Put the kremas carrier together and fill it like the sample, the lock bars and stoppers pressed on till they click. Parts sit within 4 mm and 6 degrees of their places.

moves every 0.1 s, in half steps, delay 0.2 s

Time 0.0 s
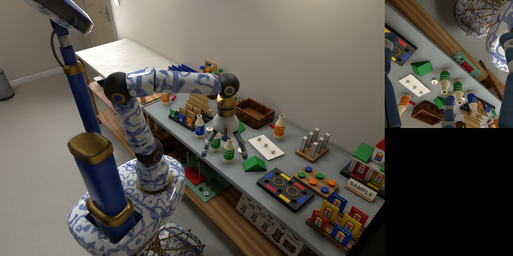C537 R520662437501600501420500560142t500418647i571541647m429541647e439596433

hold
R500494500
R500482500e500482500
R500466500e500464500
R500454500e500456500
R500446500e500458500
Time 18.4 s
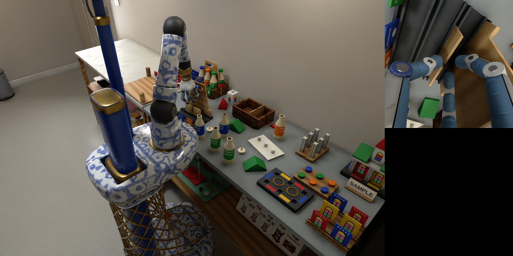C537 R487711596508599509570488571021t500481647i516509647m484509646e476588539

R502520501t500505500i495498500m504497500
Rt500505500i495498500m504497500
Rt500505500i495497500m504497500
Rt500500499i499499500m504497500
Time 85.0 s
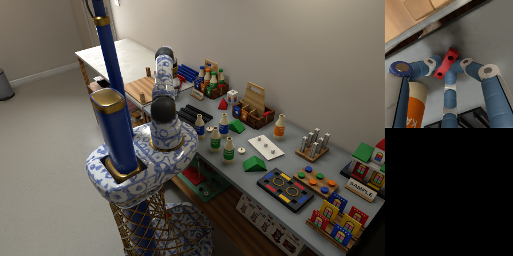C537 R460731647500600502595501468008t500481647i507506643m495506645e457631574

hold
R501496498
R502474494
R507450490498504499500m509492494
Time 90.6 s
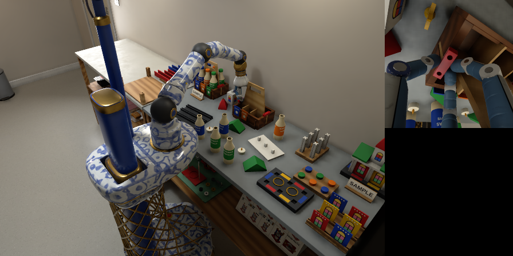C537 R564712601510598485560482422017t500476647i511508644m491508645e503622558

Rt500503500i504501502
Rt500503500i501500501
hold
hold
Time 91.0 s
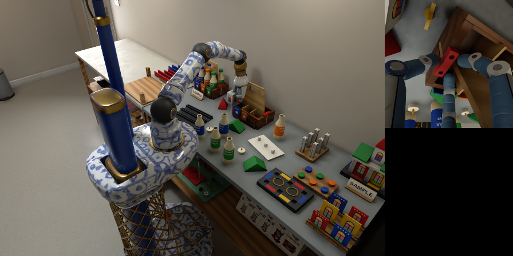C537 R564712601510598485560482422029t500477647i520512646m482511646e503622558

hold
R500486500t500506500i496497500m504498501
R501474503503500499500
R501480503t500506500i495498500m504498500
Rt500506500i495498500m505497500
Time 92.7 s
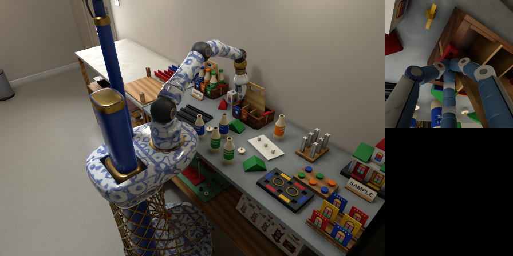C537 R564710601511599487560483422000t500495647i507505647m493505648e502620557

R503534499t500520487i474483479m526483478
R503534497
hold
hold
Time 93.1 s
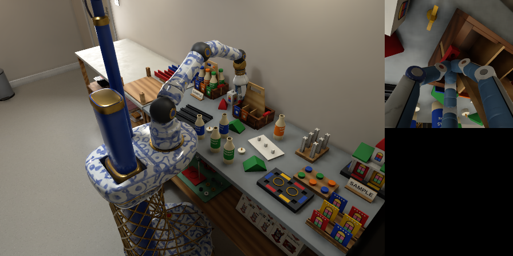C537 R564711602511599487560483422000t500498645i506506646m495506646e502621558

R503508497
R501484498499498502500
R490466498500490500500
R475456498502480501500i476484480
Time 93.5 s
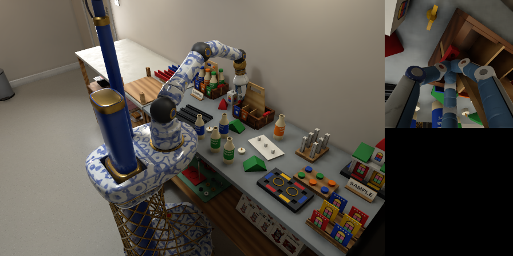C537 R564710602510599487561483422000t500497646i506505646m495506646e502620557

R457470493502472501500t500512491i483488486m517488486
R445486487501466503500t500497498i498497496m502496496
R433492483503464503500t500487501i508503500m491503500
R428494480503466503500t500487501i509505501m490504501
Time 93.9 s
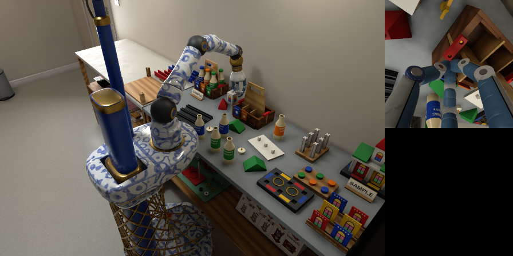C537 R556703600512599490575484436000t500495645i506504645m494505646e496609553

R423494481500464504500
R421494482500464504500
R418498483502464505500
R418500483500464504500
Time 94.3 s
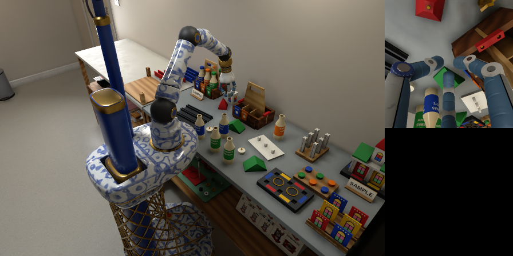C537 R539702597512599496590487459019t500482646i515509646m485508647e488597546

R417500487500464504500
R416502488500464506500
R416504488500464506500
R413504489500466504500
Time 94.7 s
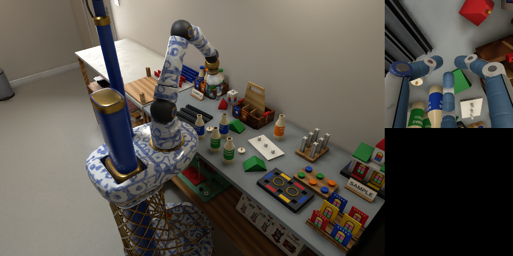C537 R520702594510599500598490485020t500482646i515509646m484509647e481589540

R413504489500466504500
R415504490498464506500
R415504490498464506500
R415504490500464506500
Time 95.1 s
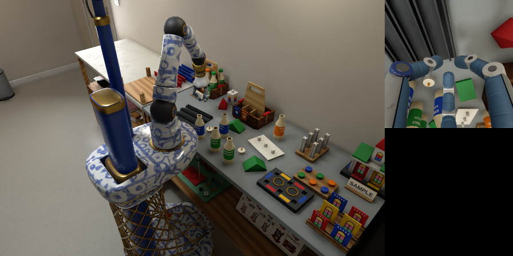C537 R501703592507600502599493512020t500482646i515509646m484509647e475585536

R417504491498464504500
R420506490498464504500
R421506493498464506500
R423504492498464506500
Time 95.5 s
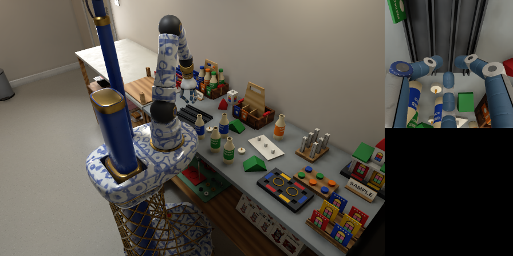C537 R481705590504600503591495542020t500482646i515509646m484509647e470583534

R427506493498464506500
R433506494498466504500
R446508495497470503500
R458510496497476503500
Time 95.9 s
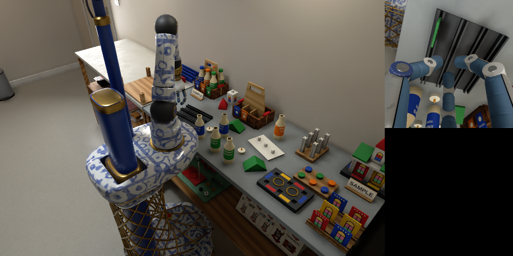C537 R467706589501600502578498562020t500482646i515509646m484509647e467583533

R477508497499486502500
hold
R500498500
hold
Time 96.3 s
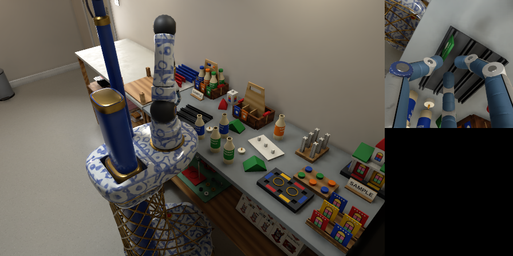C537 R461707588500600501570499571020t500482646i515509646m484509647e466583535

hold
hold
R500524500
R502548501499500502500t500502500i498498500m503499500
R502550501t500504500i496497500m505498500
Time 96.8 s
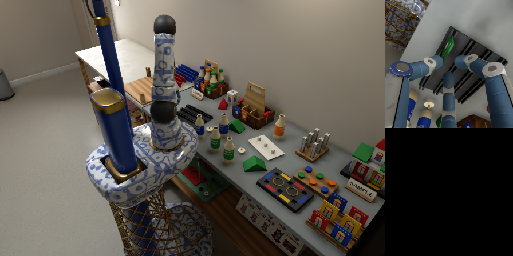C537 R461708588500600501570499571020t500482646i515509646m484509647e466584536

R500540500t500504500
R499522497t500504500i496498500m505497500
Rt500504500i496498500m505497500
Rt500504500i496498500m505497500
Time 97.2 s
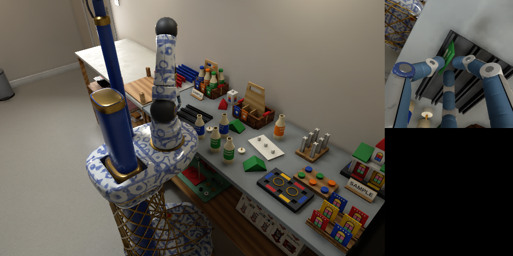C537 R461718588499600500570501571012t500485646i512507647m488507647e467588542

Rt500501500i495497500m505497500
Rt500499500i495497500m500499499
Ri495496500
Rt500507497i495496496m507495496
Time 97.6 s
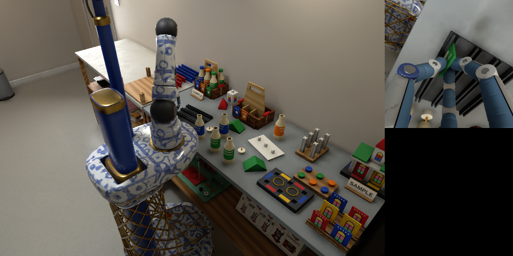C537 R461718588499600501570500571004t500487647i508505647m493505648e467588542

Rt500512495i489493491m514492492
R500496500t500515493i485491488m519490489
R500476500m517490489
R507452499
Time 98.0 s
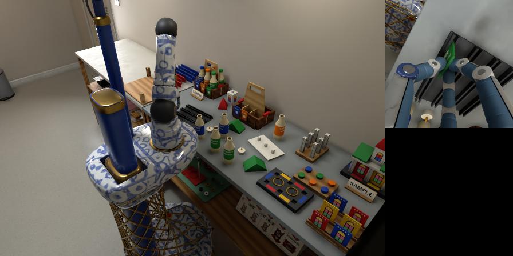C537 R461718588499600501570500571001t500488647i506504646m494504646e467588542

R536446491
R567450485500502500500
R586456482498504499500
R591462480497504501500
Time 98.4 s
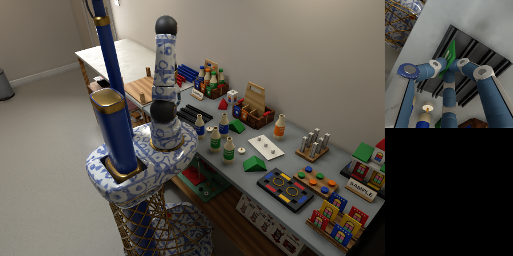C537 R466708587499600501571500571000t500489646i506504646m495504646e469583533

R593464481
R595466479500504500500
R593466481
R591466480498502499500
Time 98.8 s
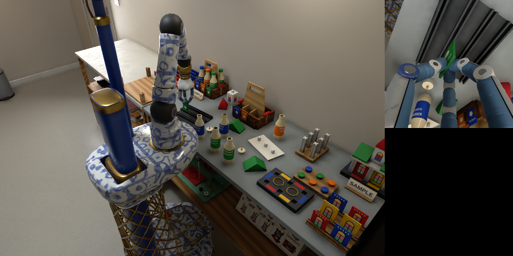C537 R486700582498600500572501569000t500489646i506504646m495504646e475580525

R593468481498504499500
R594470479
R594470479498502499500
R595472479498504499500
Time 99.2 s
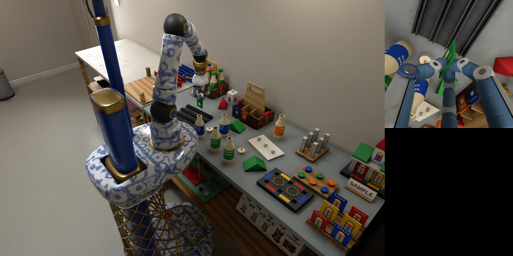C537 R509692577498600500574501567000t500489646i506504646m495504646e480579521

R595478479
R597482480500502500500
R598490478500504500500
R598500478
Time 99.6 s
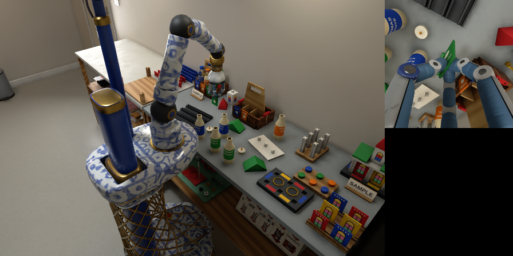C537 R528687573498600500575502566000t500489646i506504646m495504646e487581520

R596512478501502498500
R594522477501502498500
R594530477499504497500
R592534478
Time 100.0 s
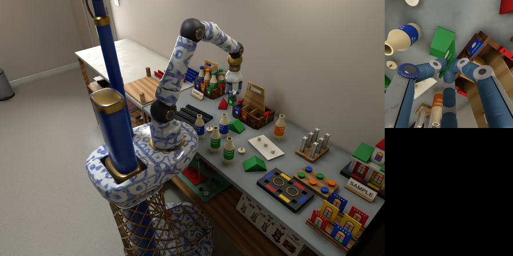C537 R549688568498600500577502564000t500489646i506504646m495504646e498587522

R580536480500502500500e558542503
R569534481500502500500e552540500
R549532488501502498500
R532530492
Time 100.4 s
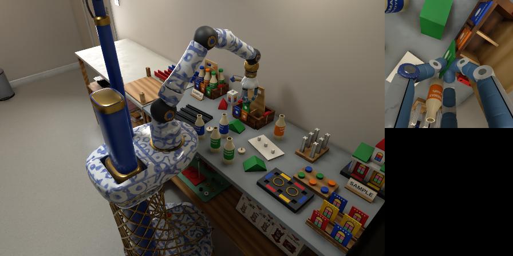C537 R570696562497600499578503562000t500489646i506504646m495504646e511596524

R515518495
hold
hold
hold
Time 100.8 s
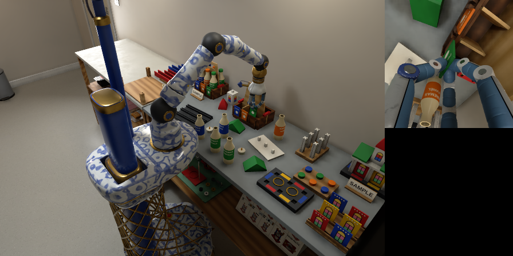C537 R574700561498600499579502562000t500489646i506504646m495504646e514599524

R498504499497502497500
R497508501493504495500
hold
hold
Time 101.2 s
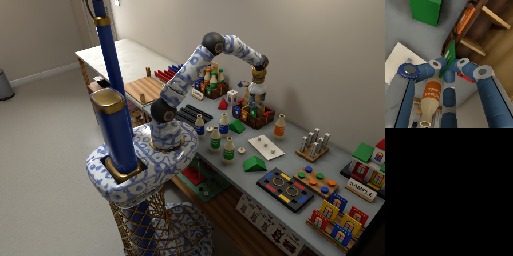C537 R574701561500600498579502561000t500489646i506504646m495504646e513599526

R501500498
hold
hold
R500504500
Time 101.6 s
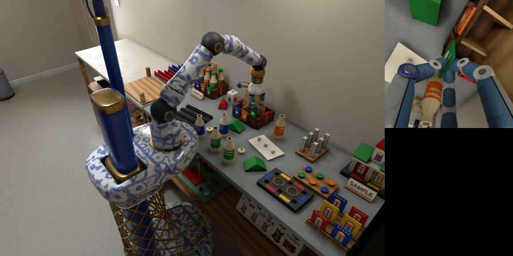C537 R574701561500600496580502560000t500489646i506504646m495504646e513600526

R501508498
R501510498
R500508500
R500508500
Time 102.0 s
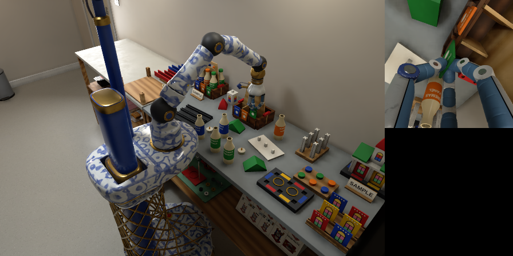C537 R574703561500600496580502560000t500489646i506504646m495504646e514600526

R500508500
R500508500
R500508500
R500506500
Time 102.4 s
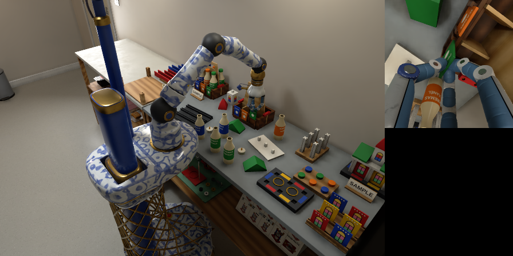C537 R574705561500600496580502560000t500489646i506504646m495504646e514601527

hold
hold
hold
R500520500
R500538500t500510495i489493492m512492492
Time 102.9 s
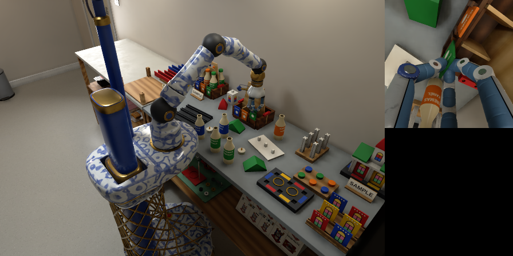C537 R574705561500600496580502560000t500489646i506504646m495504646e515601527

R502538501t500503499i496498498m504497498
R500528500t500499500i501500500m499500500
R500514500t500499500i501501500m499501500
Rt500499499i501501499m499501499
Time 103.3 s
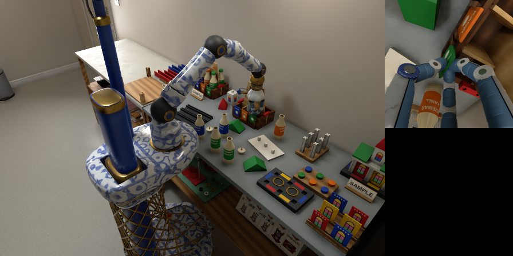C537 R574712561500600496580502560002t500488647i507504647m494504647e517605528

Rt500498499i502501499m498501499
Rt500496500i505503500m495503500
Rt500496500i505503500m494503500
Rt500498500
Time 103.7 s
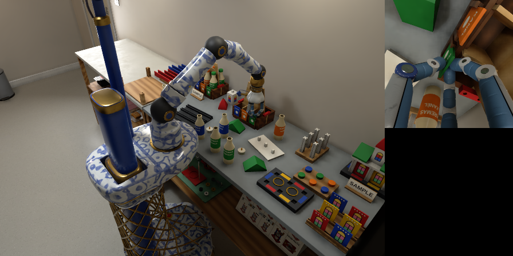C537 R574713561500600496580502560007t500485646i508505646m492505646e517605528

Rt500501500
Rm498500501
R500496500i501500501
R500474500
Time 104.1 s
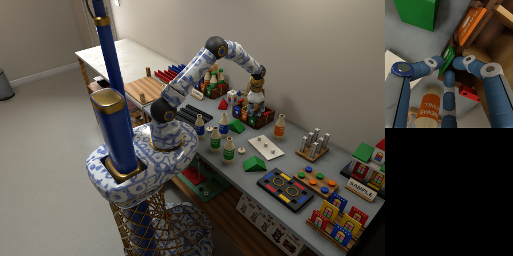C537 R574713561500600496580502560015t500483647i513508646m487508646e517605528

R502452494500502500500t500497500i503501501m497501500
R517448464500510500500t500492500i508504500m493504500
R531458431500518500500t500488500i511506500m490506500
R538466414502522501500
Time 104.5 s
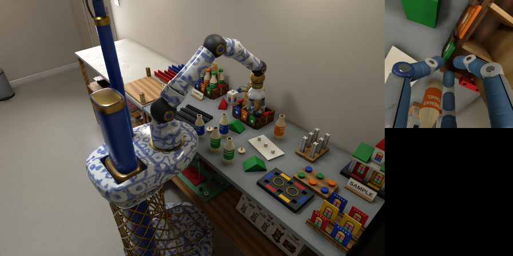C537 R577704556500600497583502556025t500479647i518510647m482510647e515601526

R540470410502520501500
R541476409500516500500
R540480406500516500500
R538484405501516498500
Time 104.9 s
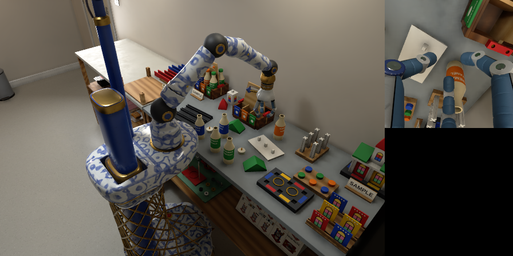C537 R584699538500600498589501545040t500471647i525514647m476514647e517598516

R537488403501518498500
R537492403500516500500
R536496404500516500500
R537496403500516500500
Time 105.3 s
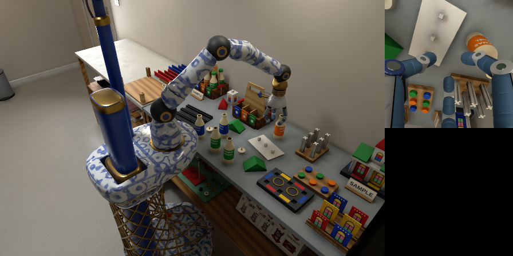C537 R593696514500600498595501532041t500471647i525514647m476514647e520598507

R535498402500516500500
R534502404501516498500
R531508405501516498500
R530518404501518498500
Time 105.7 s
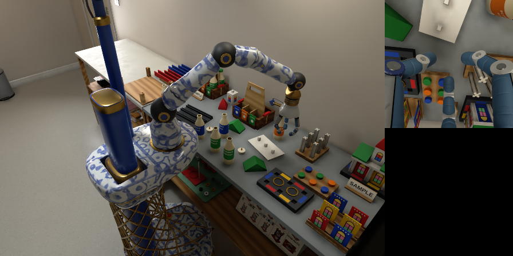C537 R600696496500600499598500522041t500471647i525514647m476514647e525602498

R530530404501518498500
R525540409501516498500
R521546413501516498500
R518548425500516500500
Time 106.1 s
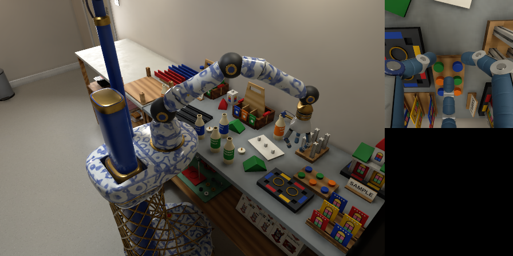C537 R606702475500600500600500509041t500471647i525514647m476514647e531611489

R516550437500516500500
R510546456499512497500
R504538476499506497500
R501522492
